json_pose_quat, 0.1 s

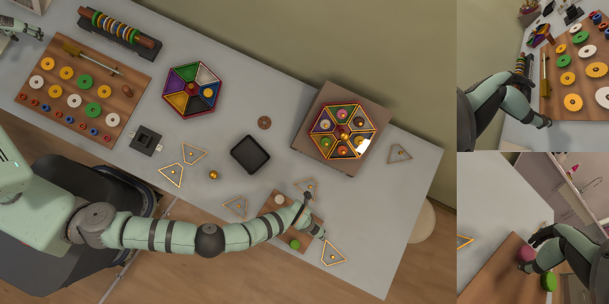R 386 -816 34, 0 1 -100, -18 -98 0, 40, tips 13 13 105, 20 66 105, 5 66 105. L 511 335 148, 0 0 -100, -55 84 0, 68, tips 13 1 104, 20 -79 105, 6 -80 105. Base. Camera 304 -505 1279, 15 5 -99, 46 -89 2
{"right": {"position": [0.386, -0.816, 0.034], "rotation": [0.002, -0.996, 0.090, 0.002], "gripper": 0.040, "thumb": [0.013, 0.013, 0.105], "index": [0.020, 0.066, 0.105], "middle": [0.005, 0.066, 0.105]}, "left": {"position": [0.511, 0.335, 0.148], "rotation": [0.002, -0.284, 0.959, 0.000], "gripper": 0.068, "thumb": [0.013, 0.001, 0.104], "index": [0.020, -0.079, 0.105], "middle": [0.006, -0.080, 0.105]}, "base": [0.000, 0.000, 0.000]}

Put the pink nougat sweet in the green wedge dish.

{"right": {"position": [0.387, -0.816, 0.030], "gripper": 0.041, "index": [0.020, 0.065, 0.105]}, "left": {"rotation": [0.001, -0.284, 0.959, 0.000], "thumb": [0.013, 0.000, 0.104]}}
